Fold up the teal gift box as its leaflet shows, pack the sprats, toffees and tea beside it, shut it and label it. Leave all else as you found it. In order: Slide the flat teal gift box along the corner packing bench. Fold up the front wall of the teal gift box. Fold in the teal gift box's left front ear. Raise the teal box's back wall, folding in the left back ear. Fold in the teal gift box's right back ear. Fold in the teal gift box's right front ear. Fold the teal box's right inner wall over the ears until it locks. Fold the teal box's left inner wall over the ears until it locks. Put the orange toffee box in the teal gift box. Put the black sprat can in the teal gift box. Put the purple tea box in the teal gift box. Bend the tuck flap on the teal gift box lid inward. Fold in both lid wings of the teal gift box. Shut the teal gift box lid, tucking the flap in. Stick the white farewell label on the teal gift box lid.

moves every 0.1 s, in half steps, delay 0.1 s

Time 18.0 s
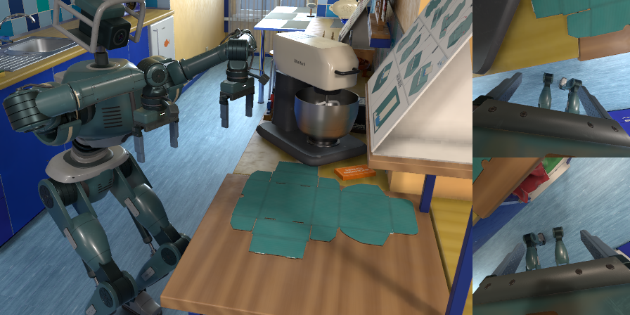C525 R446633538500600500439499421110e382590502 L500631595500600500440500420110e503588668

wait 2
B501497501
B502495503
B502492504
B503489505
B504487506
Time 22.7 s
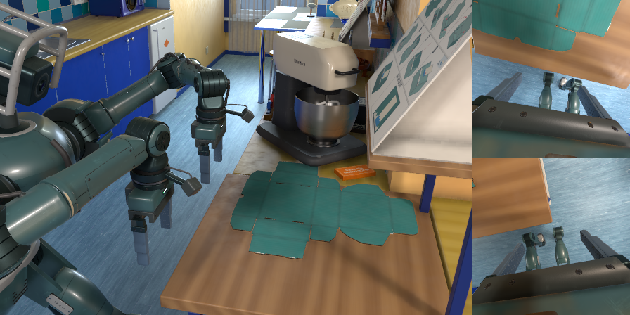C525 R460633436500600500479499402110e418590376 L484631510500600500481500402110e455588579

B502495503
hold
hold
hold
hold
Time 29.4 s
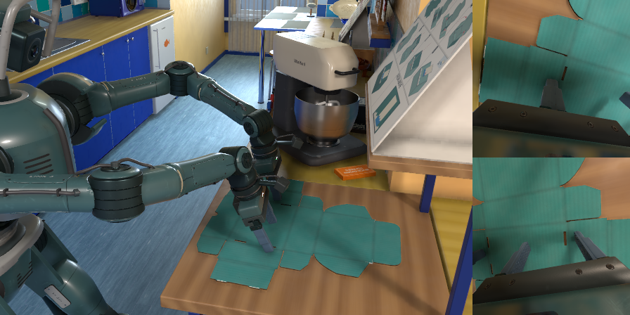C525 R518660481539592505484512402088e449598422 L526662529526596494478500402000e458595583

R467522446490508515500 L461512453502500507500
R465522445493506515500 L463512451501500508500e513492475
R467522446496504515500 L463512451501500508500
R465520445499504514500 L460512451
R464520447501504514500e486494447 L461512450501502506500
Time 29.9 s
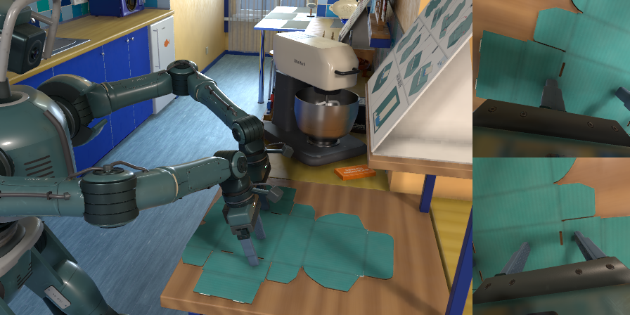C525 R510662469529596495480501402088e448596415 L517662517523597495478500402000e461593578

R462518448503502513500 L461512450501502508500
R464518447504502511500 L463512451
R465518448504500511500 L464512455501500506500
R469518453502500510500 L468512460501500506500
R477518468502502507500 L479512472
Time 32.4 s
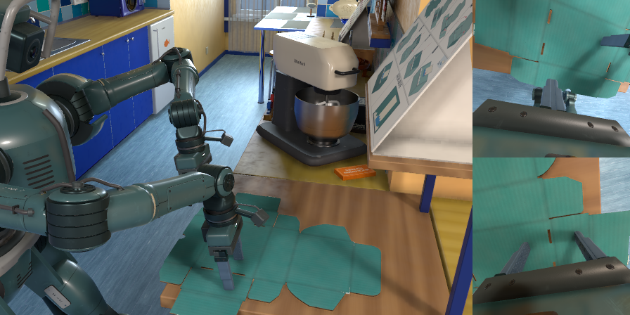C525 R497662452518598496479500402089e442594396 L478646501519597487476491403000e458585581

L494498498499500502500
hold
hold
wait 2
L507504498
L510504498
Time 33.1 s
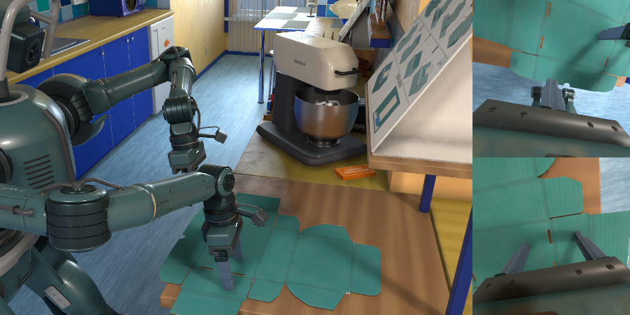C525 R497662452517598496479500402089e442594396 L475645501518597485476490403000e457584582

L507504498
hold
hold
L491516498498502493500
L477532497497502485500
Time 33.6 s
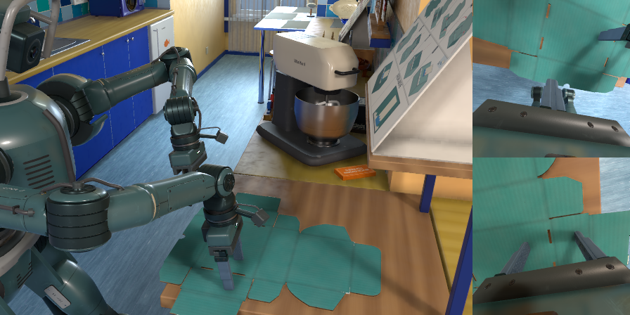C525 R497662452517598496479500402089e442594396 L476646500519597485476490403000e457585582

L460548495496504476500
L450558495494504469500e509518495
L460564492493504474500e517526483
L480564489495502481500
L502562488496500483500
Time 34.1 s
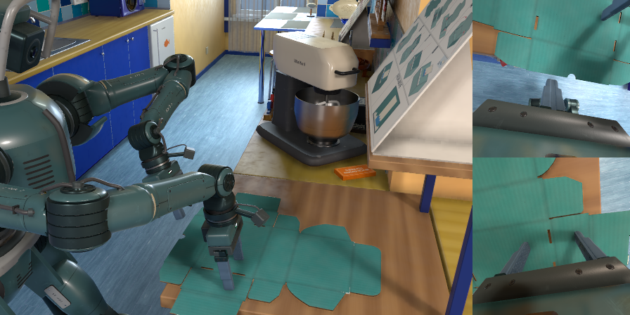C525 R497662452518598496479500402089e442594396 L465659499540590480471492405000e459589581

L513552487496500486500
L523528491496500489500
L526502493496502489500
L523478501494504492500
L517464504491504495500
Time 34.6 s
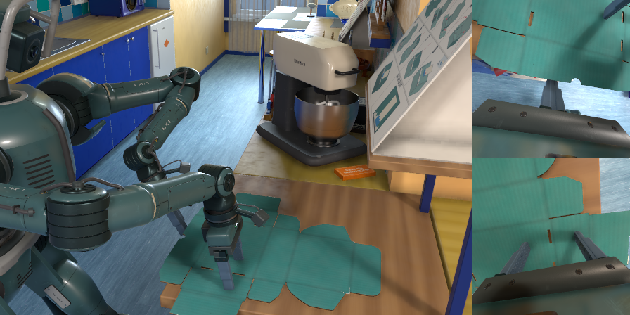C525 R497662452517598496479500402089e442594396 L469667497550583476469492405000e462598577

L517460501489506501500
L520460498488508508500e467470543
L525460495487510515500
R497542495 L529464490487512523500
L533472488486510530500
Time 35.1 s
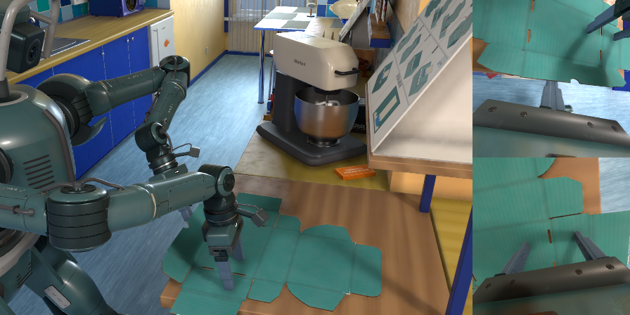C525 R497662452518598496478500402089e442594397 L472657497541584464463480409000e454592588

L536480485487508531500
L538484482490506531500
L540488476493506528500
L544488472497504526500
L547492471502500523500
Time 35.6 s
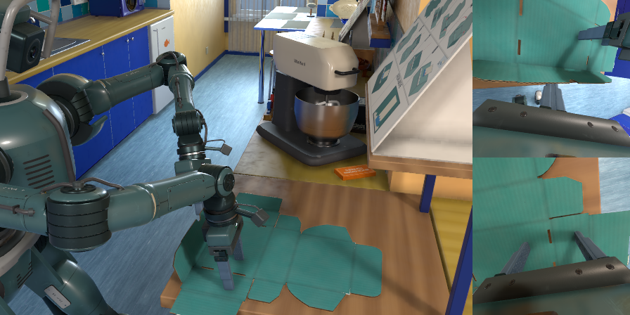C525 R497662452518598496478500402089e442594397 L479652494515588455465462415000e452590590

L550500474504500524500
L551510480504500524500e531502453
L547524484504500524500
L543534486505500519500
L535540490504500517500
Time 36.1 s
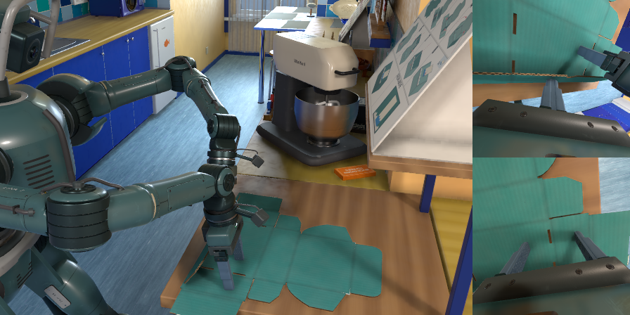C525 R497662452518598496478500402089e442594397 L490654489495590458473458413000e460590579

L524536494502500510500
L514524501503498500500
L503508515502498491500
L488490539505498481500
L478480565508496475500
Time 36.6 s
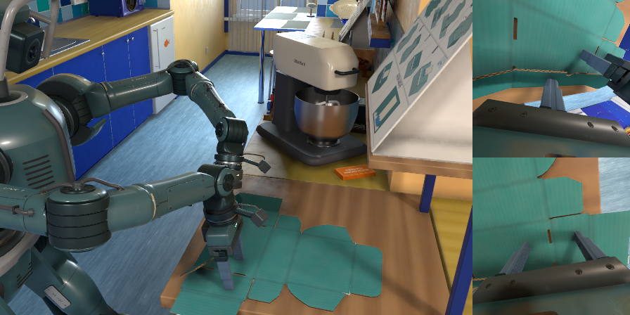C525 R497662452518598496478500402089e442594397 L491655490494591459474459413000e462592576

L476482576509498476500
L482496584510498482500e445490566
L494516586510498488500e447502560
L505530579509498492500e457512545
L524534559508498496500
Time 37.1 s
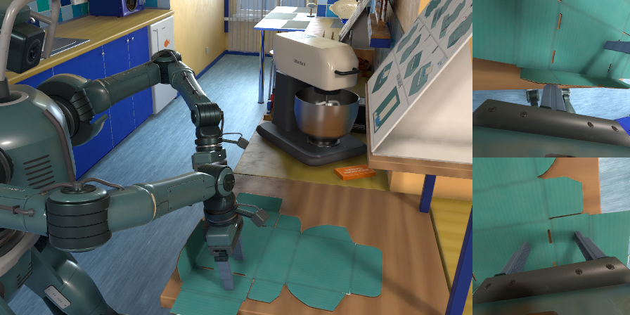C525 R497662452518598496478500402089e442594397 L486654512511594467469472409000e448589594

L543530533506498499500
L557524503506498502500
L563522480
L554504451503500505500
L535496438505500507500
